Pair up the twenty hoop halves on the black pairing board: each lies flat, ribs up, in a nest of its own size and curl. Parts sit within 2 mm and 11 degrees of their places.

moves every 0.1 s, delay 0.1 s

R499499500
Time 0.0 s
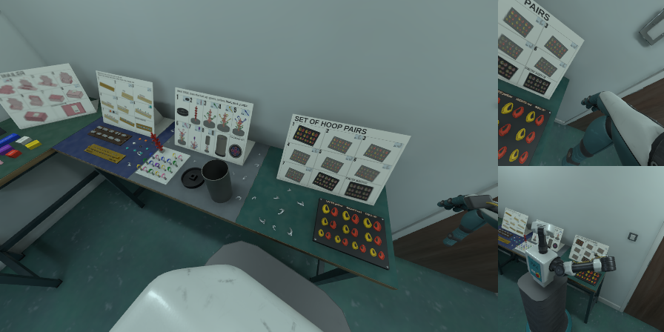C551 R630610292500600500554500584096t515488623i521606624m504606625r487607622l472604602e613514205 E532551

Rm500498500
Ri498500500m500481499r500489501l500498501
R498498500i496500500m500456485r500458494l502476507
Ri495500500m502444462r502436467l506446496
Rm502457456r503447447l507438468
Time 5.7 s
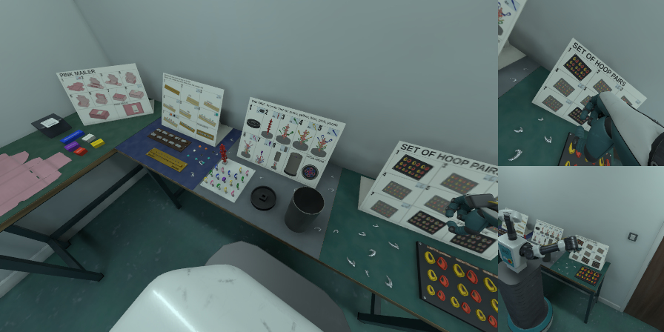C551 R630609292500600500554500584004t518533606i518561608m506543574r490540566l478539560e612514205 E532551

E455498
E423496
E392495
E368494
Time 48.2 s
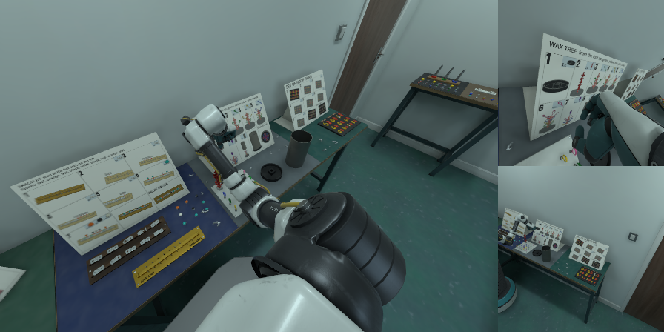C547 R471617390501600500515500599004t518533606i518561607m506543574r490540566l478539560e506617315 E452547

hold
R500498499
R494493497500498500500
R486488495500495499500
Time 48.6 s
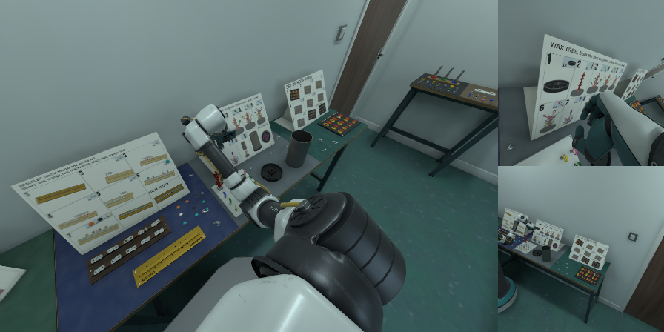C547 R472617391501600500515499599004t518533606i518561607m506543574r490540566l478539560e507617315 E452547

R475483492501491497500
R465482491502488495500
R455481490504486493500
R448483491505485492500
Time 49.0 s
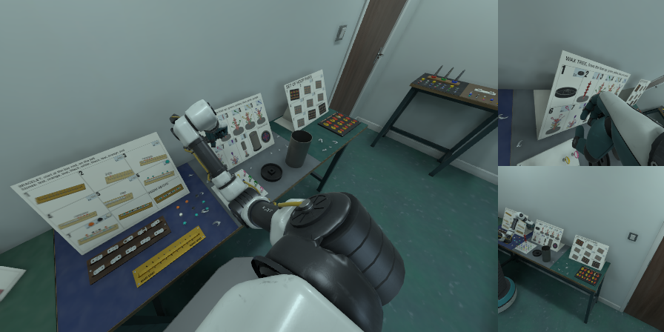C547 R462612388504600502504498600004t518533606i518561607m506543574r490540566l478539560e496614313 E452547

R443488494505484492500
R445498497505484493500
R453517499504485496500
R464535499502485499500
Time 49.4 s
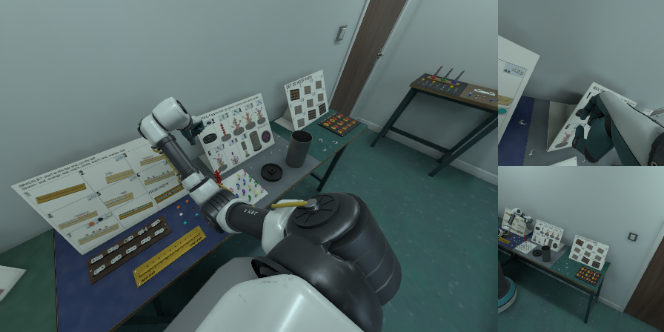C547 R441608387514598510482493598004t518533606i518561607m506543574r490540566l478539560e479608307 E452547

R477548500499486502500
R487553500497487504500
R494557500495487506500
R497557500493488507500
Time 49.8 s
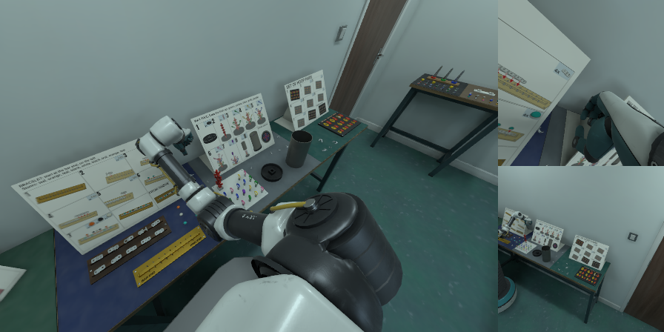C547 R430625388512599512463493593004t518533606i518561607m506543574r490540566l478539560e480611303 E452547

R499555500492489507500
R500550500493490506500
R501541500495492504500
R501532499497494503500
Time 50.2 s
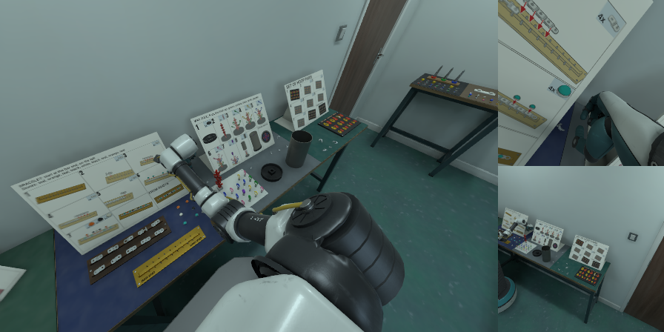C547 R428648388503600503449499586004t518533606i518561607m506543574r490540566l478539560e488616304 E452547

R501520499498497502500
R501510499499498501500
R501502499
hold
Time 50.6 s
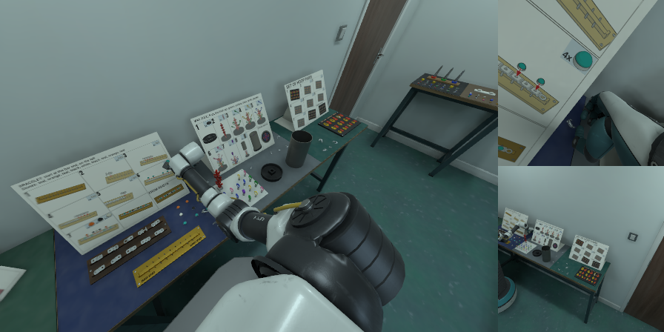C547 R428658388500600500443500583004t518533606i518561607m506543574r490540566l478539560e490617305 E452547

hold
hold
R500499499
hold
hold
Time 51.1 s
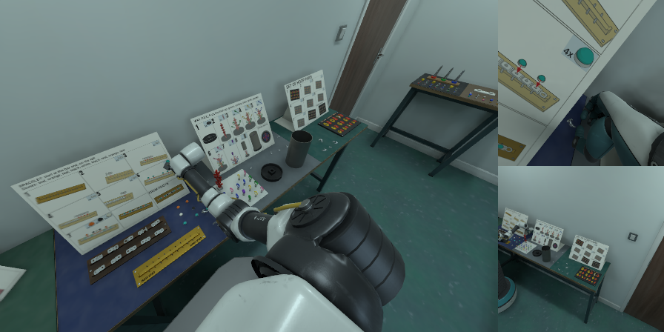C547 R428658388500600500443500582004t518533606i518561607m506543574r490540566l478539560e491617305 E452547

hold
R500504499501499500500
R499510500501497500500
R499514500500496500500
R500512501500497500500
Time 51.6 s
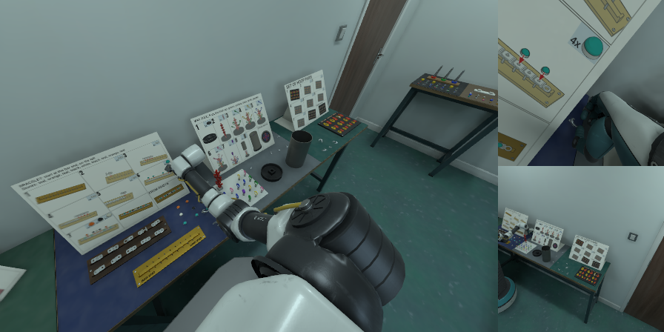C547 R428660388500600500442500581004t518533606i518561607m506543574r490540566l478539560e491617305 E452547

R500509500500498500500
R500506499
R500504499
R500502499
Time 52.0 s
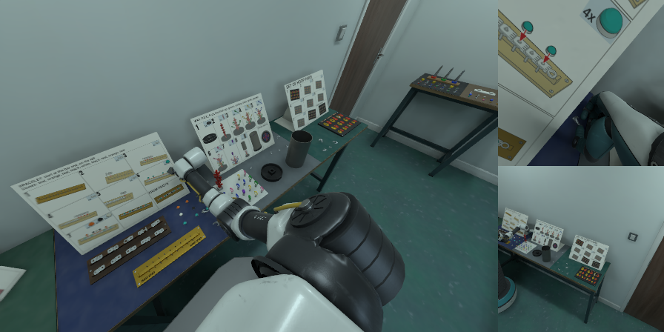C547 R428665388500600500439500579004t518533606i518561607m506543574r490540566l478539560e491617305 E452547

R500500499
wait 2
Rt500505500i500496500
hold
Ri500496500
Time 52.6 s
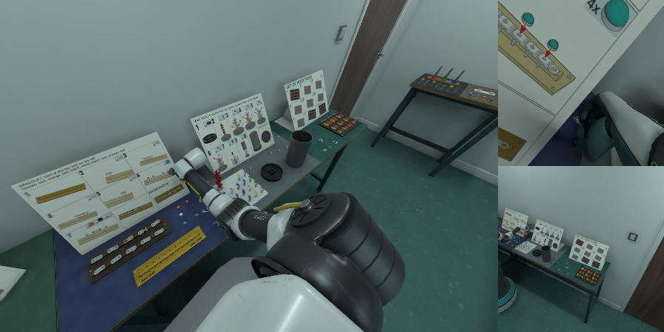C547 R428666388500600500439500579004t518533606i518561607m506543574r490540566l478539560e491617306 E452547

Ri501495500
hold
Rt500501500i501495500
Rt500501500i500495500
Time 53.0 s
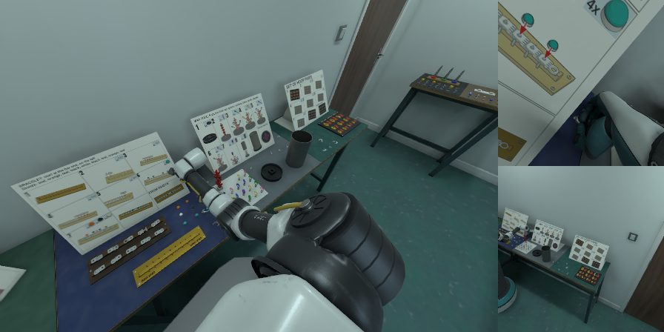C547 R428666388500600500439500579000t518538606i519556608m506543574r490540566l478539560e491617306 E452547

Rt500503500
Rt500501499i500499499r500500499l501500499
Rt500503497i500498497m500500497r500500497l501500497
hold
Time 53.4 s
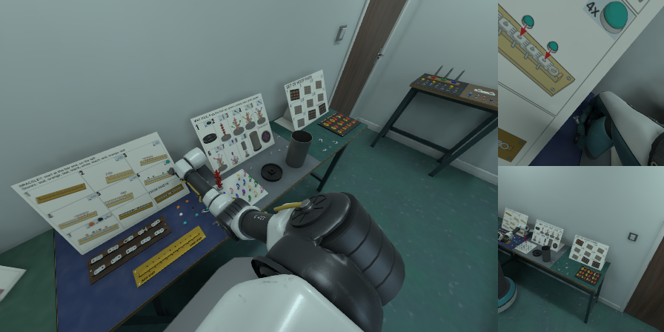C547 R428666389500600500439500579000t517538607i519553609m506543574r490540566l478539560e491617306 E452547

Rt500503499i500496499m500500497r500500497
Rm500500497r500500497l500500498
Rl500501498
Ri501497499r500501498
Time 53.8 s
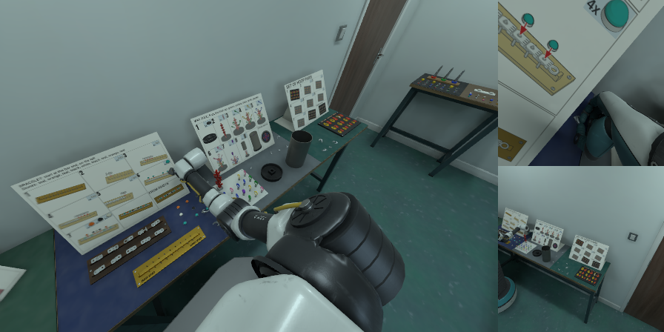C547 R428666388500600500439500579000t517538606i519554608m506543571r490540563l479539557e491617306 E452547

hold
R500497498
R500496498t500504498i500497498m500501499r500501499l500500499
R500493499
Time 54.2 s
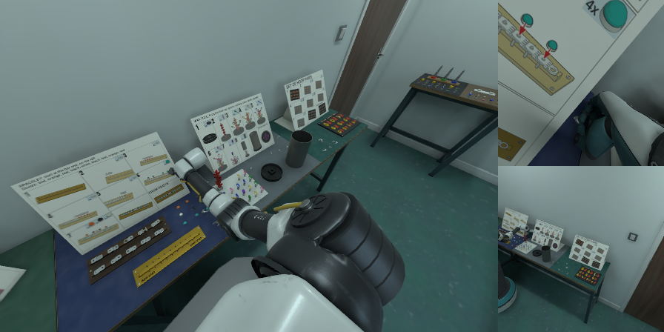C547 R428666388500600500439500579000t517538607i519553608m506543569r490541561l479540555e491617306 E452547

R500490499t501503498
R500488499
R500489499
R500491499
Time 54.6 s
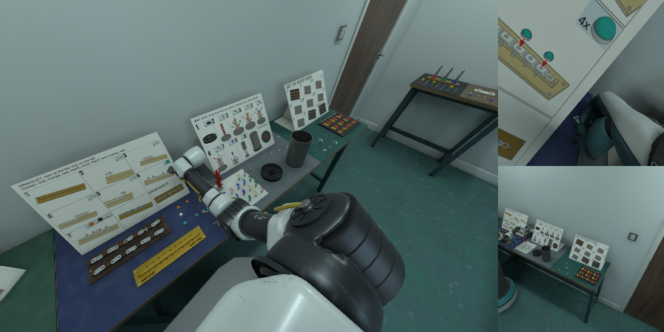C547 R428664388500600500439500579000t517538607i519553608m506544568r490542560l478540554e491617305 E452547

hold
hold
hold
R500490499500498500500
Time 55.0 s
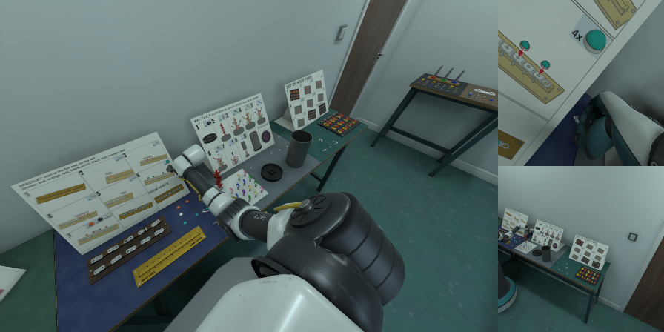C547 R428662388500600500439500579000t518538607i519553608m506544568r490542560l478540554e491617306 E452547

R500481499500495500500
R500468499501492500500
R501460498500489500500
R502449499500486500500
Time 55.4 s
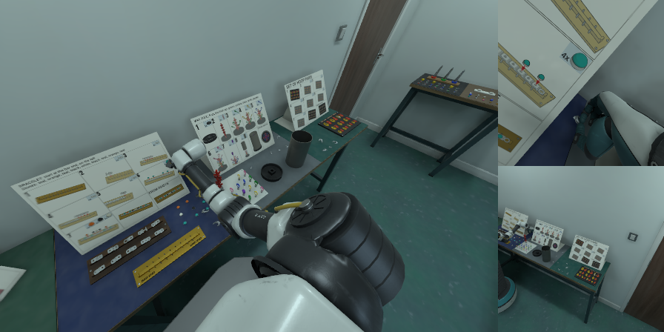C547 R428656388500600500435500576000t518538607i519553608m506544568r490542560l478540554e491616307 E452547

R504444499499484499500
R506440500499484499500
R507440500499484499500
R511440501499484499500t500504498
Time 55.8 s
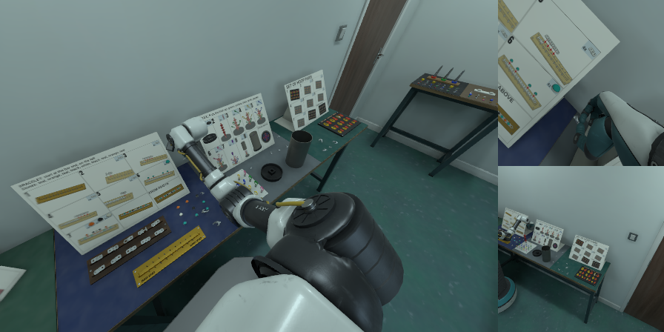C547 R430632389501600500419501559000t518538607i519553608m506544568r490542560l478540554e492612314 E452547

R515442501499484499500
R523445503499483500500i501496498m500500499r499500499
R532453504499483500500m500500498l500501499
R543469507499484500500
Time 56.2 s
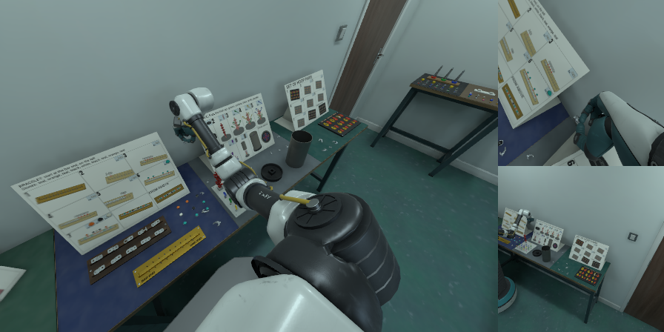C547 R437610390502600500408501538000t518538607i519553608m506544567r490542560l478540554e495603325 E452547

R551486508499484500500r500500499
R556500508500484500500
R558507508500484500500
R557510507499485500500
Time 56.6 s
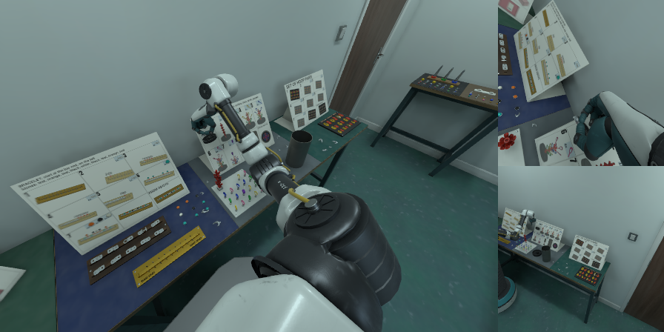C547 R457606393502600501401502517000t518538607i519553608m506544566r490542559l478541553e514599335 E452547

R557510507499485501500
R558510507499484501500i500497498
R558510507500484501500i500496498
R557510506500484501500
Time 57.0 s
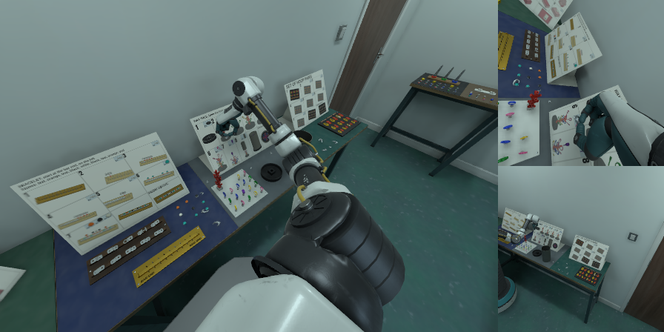C547 R480610397501600501400501495000t518538607i519553608m506544566r490542559l478541553e540592338 E452547

R556510505499485501500t500503498i501497498
R550509504499487500500m500500501r500500501
R543507503500488500500l501499501
R533505502500491500500m500500502
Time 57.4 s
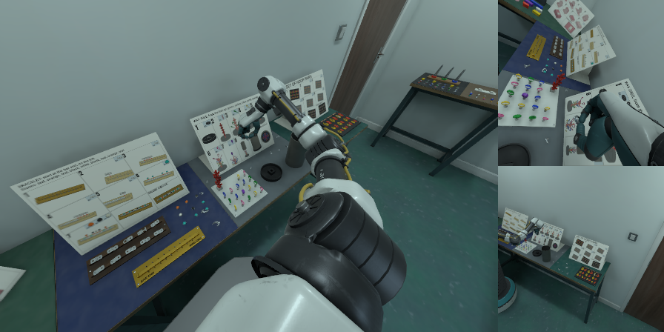C547 R501615399500600500403500475000t518538607i519553608m506544566r490542559l478541553e555582338 E452547

R523503501500494500500r500500501
R512502500
R505500499500498499500
hold
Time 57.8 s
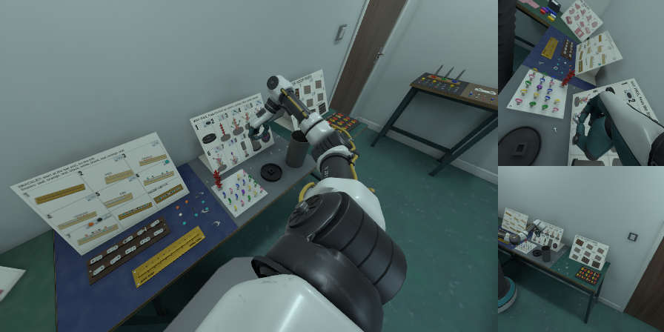C547 R509617400500600500405500468000t518538606i519553608m506544568r490542560l479540554e559579337 E452547

R499498498
hold
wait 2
B500499500
B499497501
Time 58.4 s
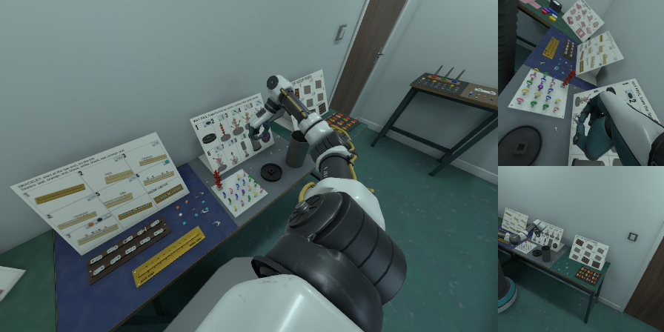C547 R509617400500600500406500467000t518538606i519553608m506544568r490542560l479540554e558579338 E452547

B498494501
B497491501
B497488502
B496486503
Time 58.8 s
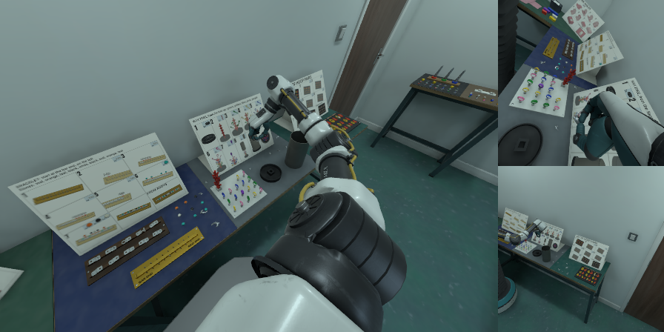C547 R510617400500600500406501467000t518538606i519553608m506544568r490542560l479540554e559579338 E452547

B495484503
B494481503
B494479503
B493477504
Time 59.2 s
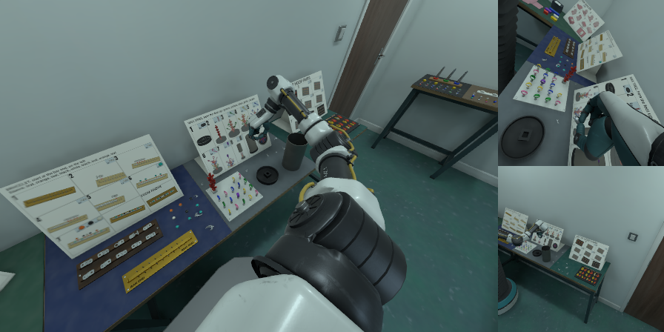C547 R510617400500600500406500467000t518538606i519553608m506544568r490542560l479540554e559579338 E452547

B493474504
B492472504
B491471505
B491469506
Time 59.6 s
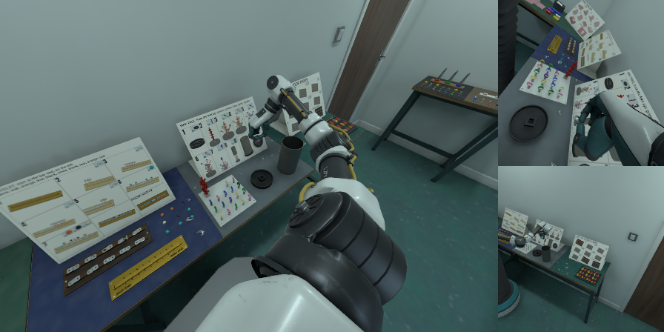C547 R510617400500600500406500467000t518538606i519553608m506544568r490542560l479540554e559579338 E452547

B491467505
B490465505
B489464506
B489462507
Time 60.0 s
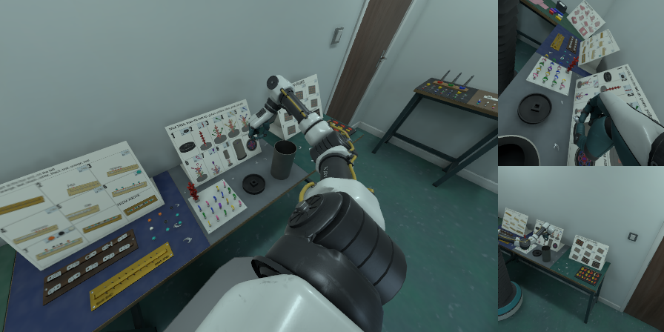C547 R510617400500600500406500467000t518538606i519553608m506544568r490542560l479540554e559579338 E452547

B489461507
B489460506
B488460506
B488459507
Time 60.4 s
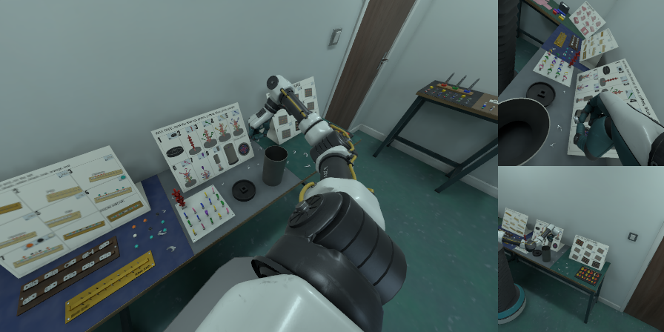C547 R509617400500600500406500467000t518538606i519553608m506544568r490542560l479540554e560579339 E452547

B488458507
B487457507
B487457507
B488457507
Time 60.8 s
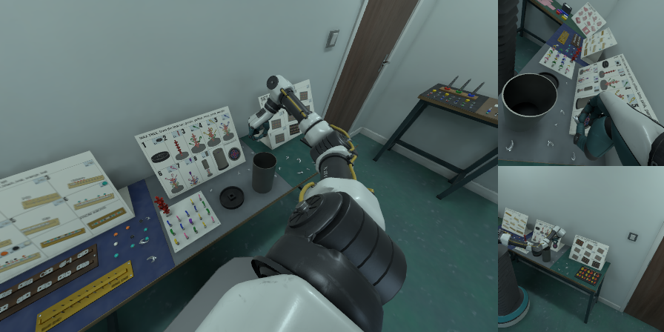C547 R509617400500600500406500467000t518538606i519553608m506544568r490542560l479540554e559579338 E452547

B488457507
B487457507
B487457507
B488457507
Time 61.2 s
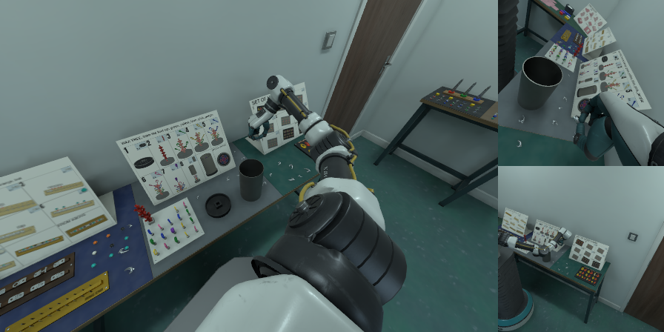C547 R509617400500600500406500467000t518538606i519553608m506544568r490542560l479540554e558579337 E452547

B488458507
B488460507
B488460507
B489461506
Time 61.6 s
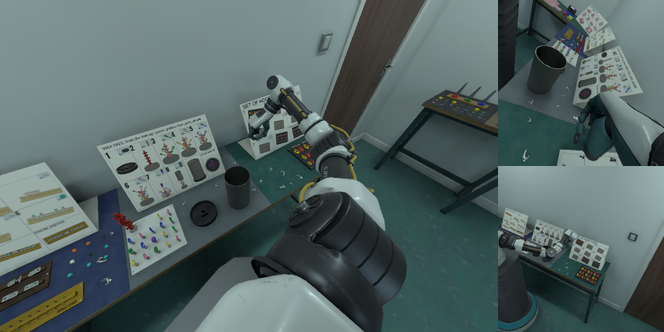C547 R509617400500600500406500467000t518538606i519553608m506544568r490542560l479540554e560579339 E452547

B489462506
B490463506
B490465506
B490467506
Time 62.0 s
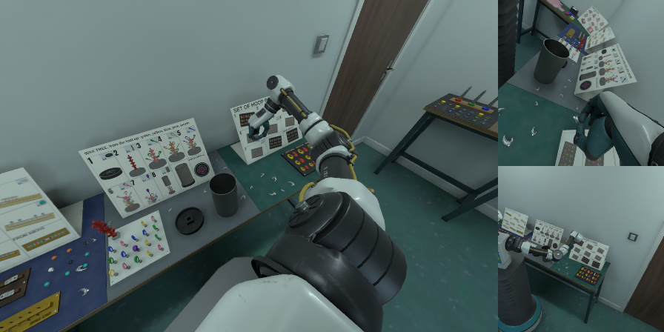C547 R509617400500600500406500467000t518538606i519553608m506544568r490542560l479540554e558579338 E452547

B491468505
B492470505
B492472505
B492474504
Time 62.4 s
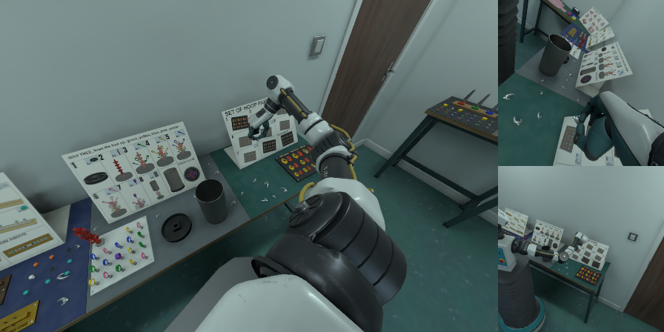C547 R509617400500600500406500467000t518538606i519553608m506544568r490542560l479540554e559579338 E452547

B493476504
B494479504
B494481503
B495483502
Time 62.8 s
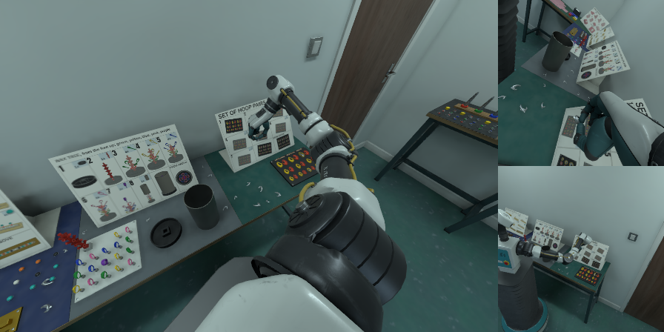C547 R509617400500600500406500467000t518538606i519553608m506544568r490542560l479540554e559579338 E452547

B496485502
B496488502
B497490502
B498493501
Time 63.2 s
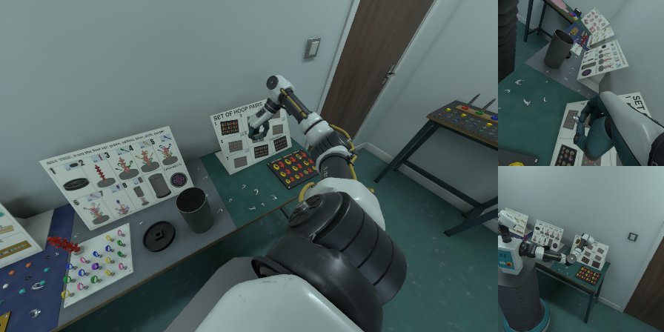C547 R509617400500600500406500467000t518538606i519553608m506544568r490542560l479540554e559579338 E452547

B499496501
hold
hold
hold
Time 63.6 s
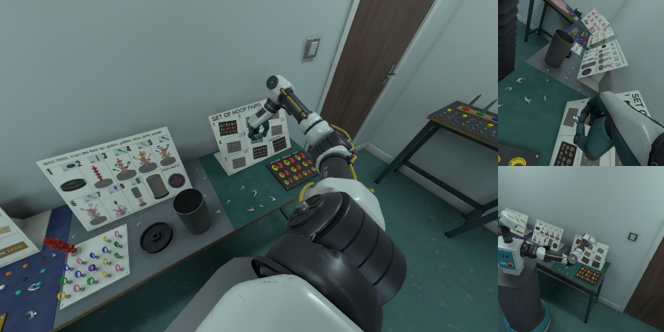C547 R509617400500600500406500467000t518538606i519553608m506544568r490542560l479540554e558579337 E452547

hold
hold
R506503497500498500500
R511509496500497500500
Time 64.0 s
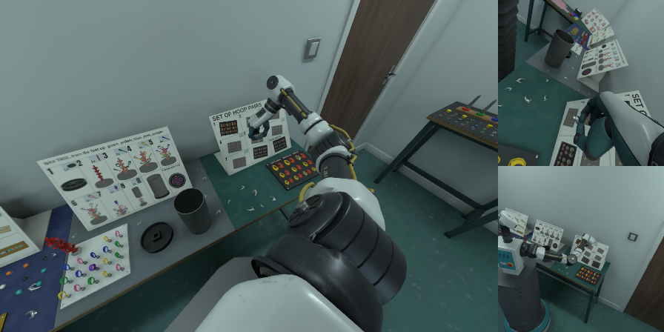C547 R509617400500600500406500467000t518538606i519553608m506544568r490542560l479540554e559579338 E452547

R519516494500495500500
R525522493500493500500
R532528491500490500500
R536531490500489500500
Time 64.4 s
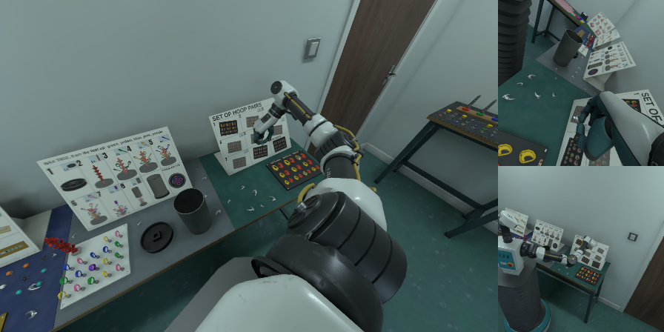C547 R515622399500600500408500462000t518538606i519553608m506544568r490542560l479540554e562578336 E452547

R538533490500489500500
R539534490500489500500
R538535490500488500500
R537535490500488500500
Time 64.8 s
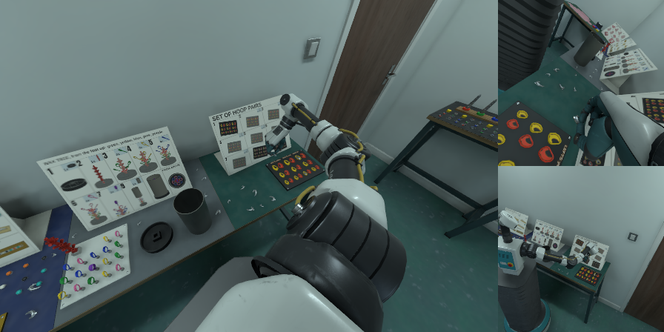C547 R529635396500600500414500449000t518538606i519553608m506544568r490542560l479540554e565579334 E452547

R531533491500490500500
R526531492500491499500
R516524494500493499500
R507516495500495499500
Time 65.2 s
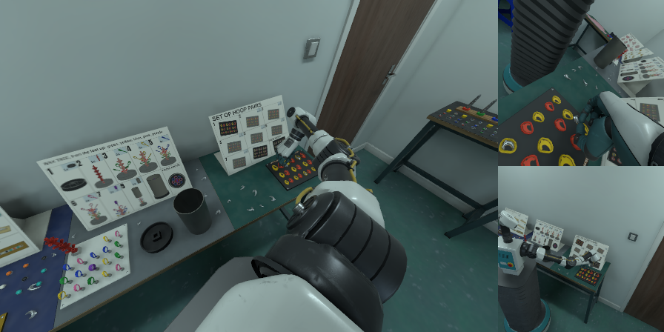C547 R545652393499600500424499435000t518538606i519553608m506544568r490542560l479540554e559585334 E452547

R501508496500497499500t500504498i500496498m500500499
R499502496i500497498r500500499
R499499497t500503499
Rm500500501
